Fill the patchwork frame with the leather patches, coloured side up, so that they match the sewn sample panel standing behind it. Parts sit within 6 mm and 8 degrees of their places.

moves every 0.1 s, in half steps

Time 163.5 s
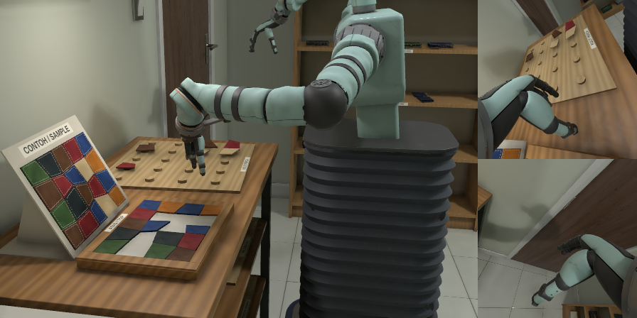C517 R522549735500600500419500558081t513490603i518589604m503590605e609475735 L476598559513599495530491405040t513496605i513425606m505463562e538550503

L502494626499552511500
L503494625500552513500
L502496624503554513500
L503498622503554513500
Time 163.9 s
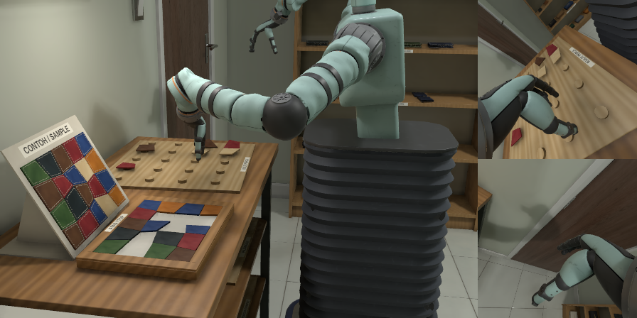C517 R522549735500600500419500558081t513490603i518589604m503590605e609475734 L475598587501600491490492401040t513496605i513425606m505463562e521558517

L503498622503552513500
L502498621505552512500e440530600
L502500621506552510500
L504502620509552511500
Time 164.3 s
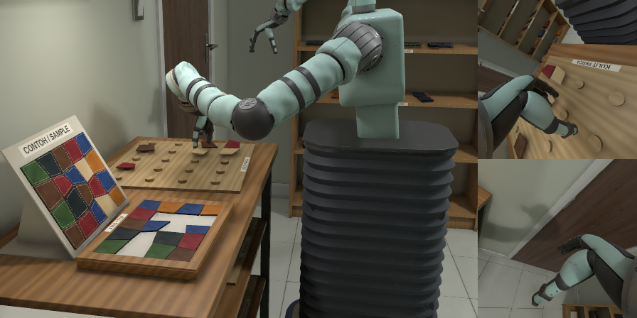C517 R522549735500600500419500558081t513490603i518589604m503590605e609475734 L475598614490599496451492413040t513496605i513425606m505463562e507564539

L502502618509552511500
L502504618509552511500
L502506618511550509500
L500510615509548508500
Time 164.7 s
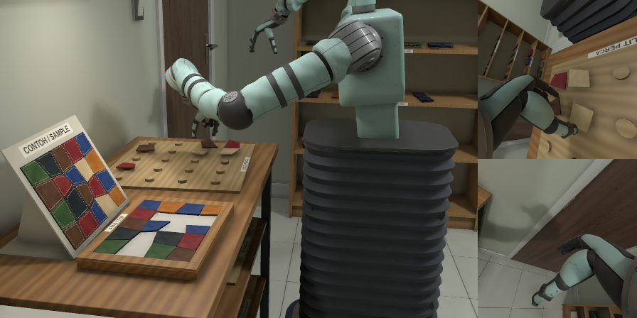C517 R522549735500600500419500558081t513490603i518589604m503590605e609475734 L475600642484598508421492439040t513496605i513425606m505463562e500565566

L500510599511544507500
L502512577509536505500
L500512550507522505500
L500512528504512502500
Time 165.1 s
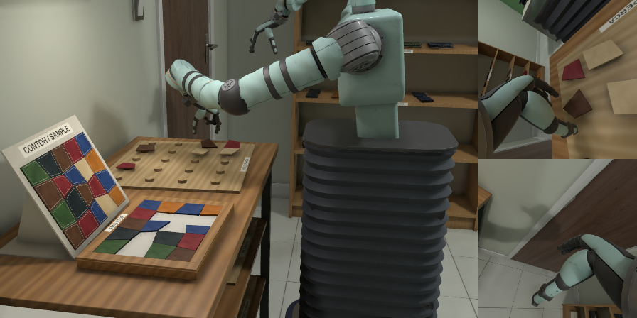C517 R522549736500600500419500558081t513490603i518589604m503590605e609475734 L475603661484597518408492463040t513496605i513425606m505463562e500562587

L502508512503506500500
L501504502
L500500500501500502500
L500498497
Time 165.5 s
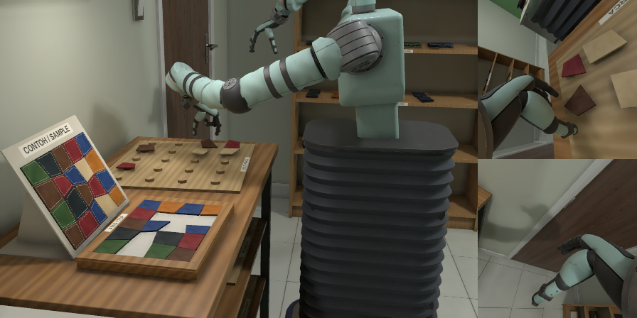C517 R522549735500600500419500558081t513490603i518589604m503590605e609475734 L475605663485597520406492466040t513496605i513425606m505463562e501561590

hold
hold
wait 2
L502498496
L501498494
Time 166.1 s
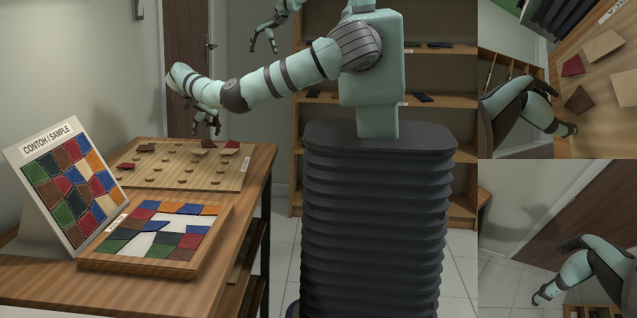C517 R522549735500600500419500558081t513490603i518589604m503590605e609475734 L475605663484597520407492465040t513496605i513425606m505463562e501562590

hold
hold
L506510492t500499500
L510522487t500496500i500503500
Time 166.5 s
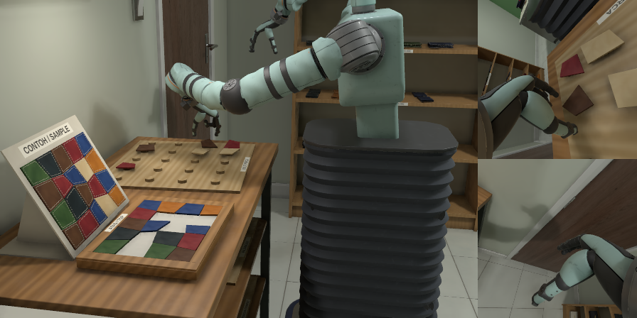C517 R522549735500600500419500558081t513490603i518589604m503590605e609475734 L475606662484597520407492465040t513496605i513425606m505463562e501563589

L510524487498498501500
L507518489t500496500
L503510495t500496500i500503500
L502504499i500503500
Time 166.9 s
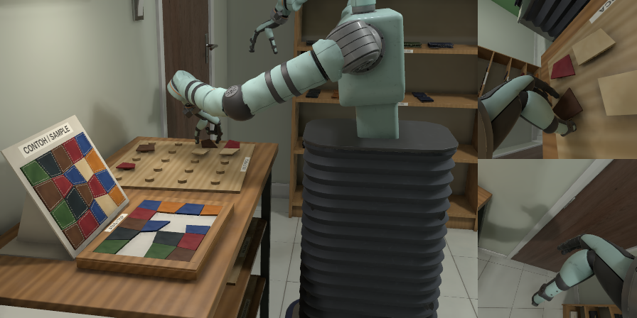C517 R522549735500600500419500558081t513490603i518589604m503590605e609475734 L476611660484597519407491465034t513492605i513428606m505463562e502565587

Lt500497500
Lt500496500i500503500
Lt500496500i500503500
Lt500496500i500504500
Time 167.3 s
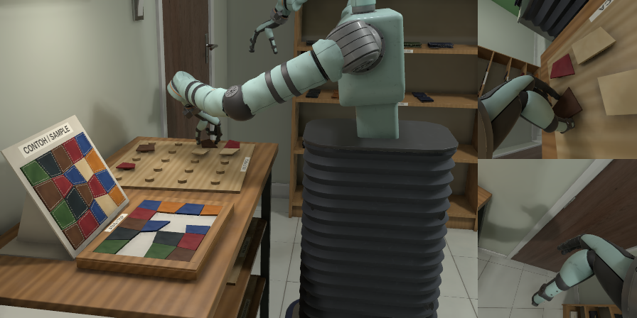C517 R522549735500600500419500558081t513490603i518589604m503590605e609475734 L476611660484597519407491465027t513488605i513432606m505463562e502566588

Lt500496500i500505500
Lt500496500i500505500
Lt500496500i500506500
Lt499500500i500502500
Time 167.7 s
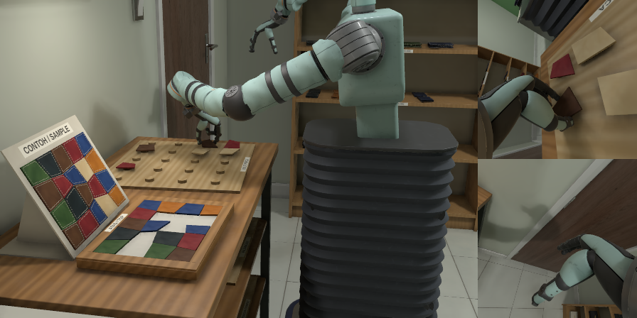C517 R522549735500600500419500558081t513490603i518589604m503590605e609475734 L476611660484597519407491465023t513485605i513436606m505463562e502566588

Lt500496499i500506499m500500499
Lt500493499i500507499m500500497
Lt501491499i501508499
Lm500500497
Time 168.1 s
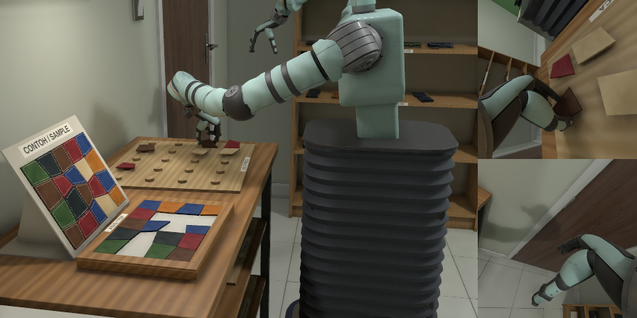C517 R522549735500600500419500558081t513490603i518589604m503590605e609475734 L476611660484597519407491465021t513484604i513437606m505463560e502566588

Li501508499m500500497
hold
L502494496m500500497
L501482494
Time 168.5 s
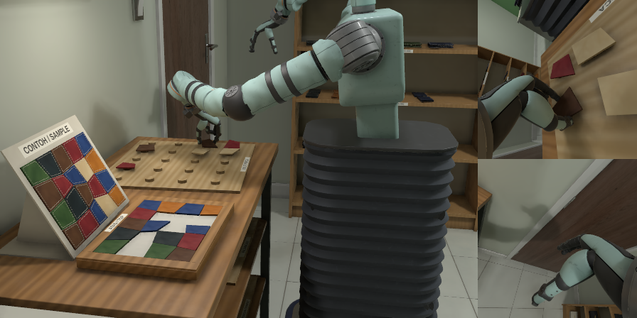C517 R522549735500600500419500558081t513490603i518589604m503590605e609475734 L476611660484597519407491465021t513484605i513437606m505463557e502566587

L501468489500494500500
L500462463502474499500m500499498
L500464435502454499500
L499472415502440499500e512530386
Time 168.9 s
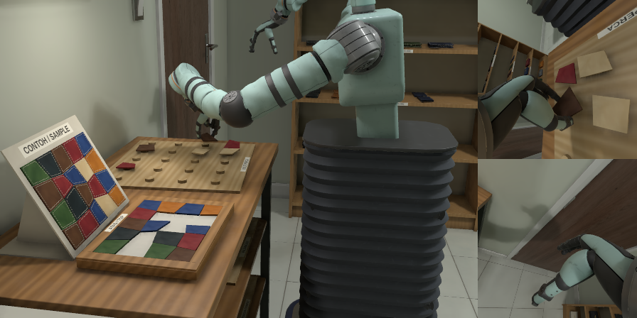C517 R522549735500600500419500558081t513490603i518589604m503590605e609475734 L475603650479597515419491442022t513484605i513437606m505462555e501567574

L499478405503434497500e525530383
L497482403503432497500e533522386
L497486406502432499500
L497490406502432499500
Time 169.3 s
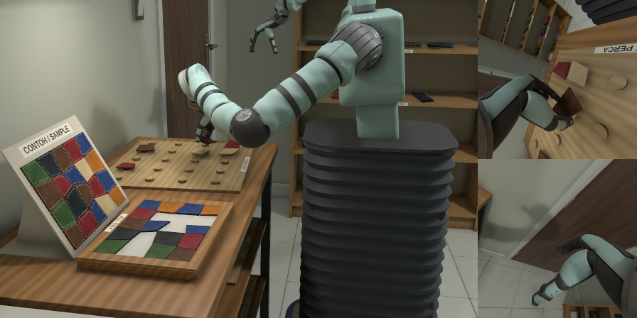C517 R522549735500600500419500558081t513490603i518589604m503590605e609475735 L474600628475597504459493409022t513484605i513437606m505462554e508572549

L497490406503432500500
L497492406503432500500e554504415
L497492406503432500500e556502424
L497494406501432502500e554496431
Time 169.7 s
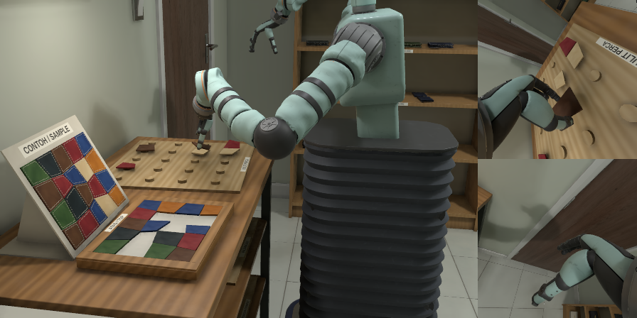C517 R522549735500600500419500558081t513490603i518589604m503590605e609475735 L473599607475597493511496401022t513484605i513438606m505462554e520572529

L497494406500430500500e554494439
L495494407501430502500
L495496407501432502500
L495498407500432500500
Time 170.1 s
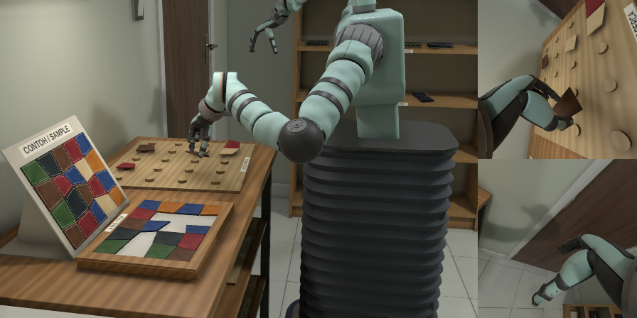C517 R522549735500600500419500558081t513490603i518589604m503590605e609475735 L473598586481597482560497420022t513484605i513438606m505462554e532570516

L494498406498432501500e541496471
L494498406498432504500
L494500406500430503500
L494500406498430501500
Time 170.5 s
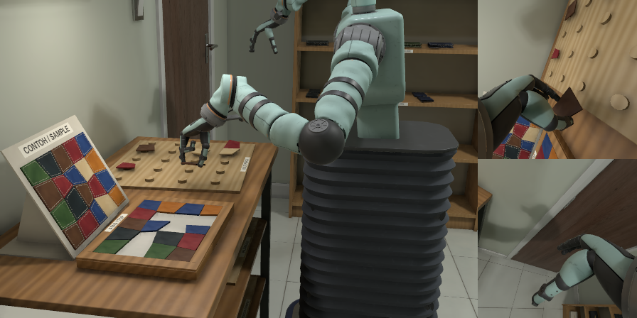C517 R522549735500600500419500558081t513490603i518589604m503590605e609475735 L471598564491596475592499462022t513484605i513438606m505462554e541569510

L494500406496430501500
L493502404497430503500
L493504404498430501500
L494504403497430500500
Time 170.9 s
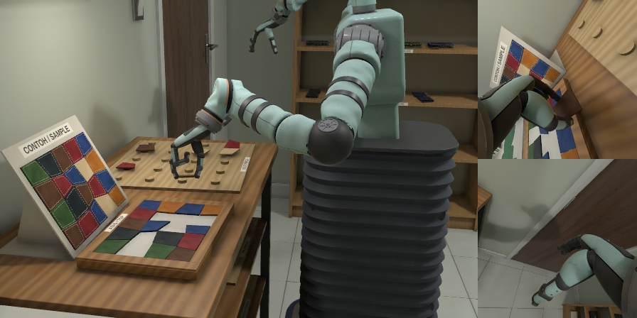C517 R522549735500600500419500558081t513490603i518589604m503590605e609475735 L470599543504596473599500515022t513484605i513438606m505462554e545568508

L496504404496430501500e501514510
L494506406496432501500
L493508404497432500500
L494512403497430500500
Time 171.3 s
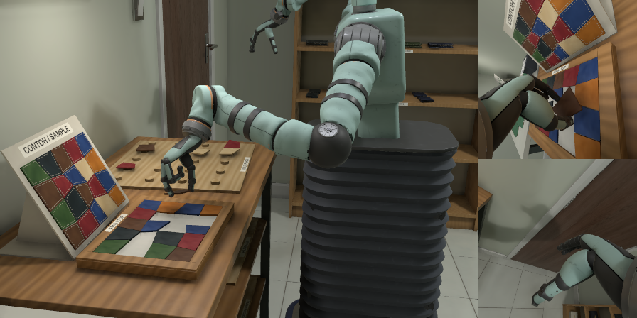C517 R522549735500600500419500558081t513490603i518589604m503590605e608475735 L469600521517596477578502563022t513484605i513438606m505462554e545571510

L495514407496432498500
L496516417496440498500
L498516432497450500500
L499516452497464500500
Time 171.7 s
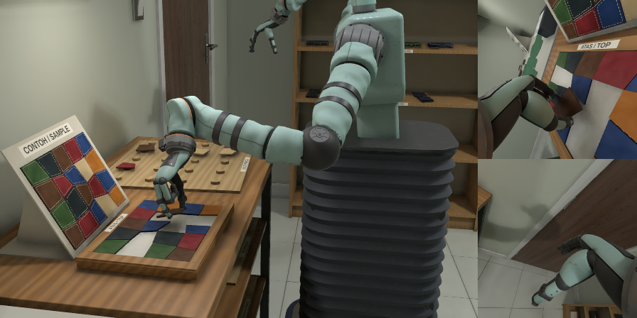C517 R522549735500600500419500558081t513490603i518589604m503590605e609475735 L468604504525596484544503590022t513484605i513438606m505462554e540573514

L500516469499476498500
L502514483499488498500
L501508494500496500500
L501502502500498500500
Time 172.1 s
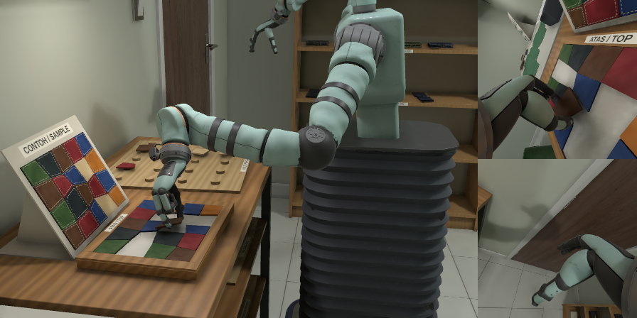C517 R522549735500600500419500558081t513490603i518589604m503590605e609475735 L468607501527595486536503593022t513484605i513438606m505462554e538574515

hold
hold
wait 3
L503496503
hold
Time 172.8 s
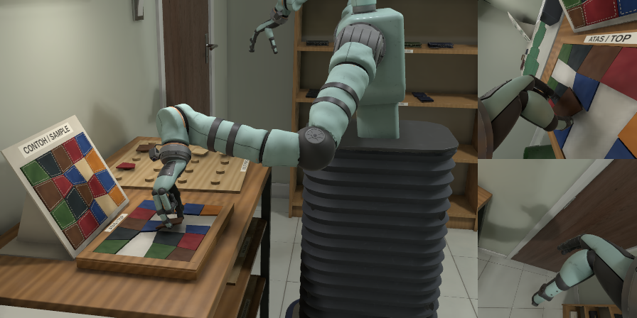C517 R522549735500600500419500558081t513490603i518589604m503590605e609475735 L468607501527595486536503593022t513484605i513438606m505462554e538574515

hold
hold
L505502503500500503500
L511506507498498504500
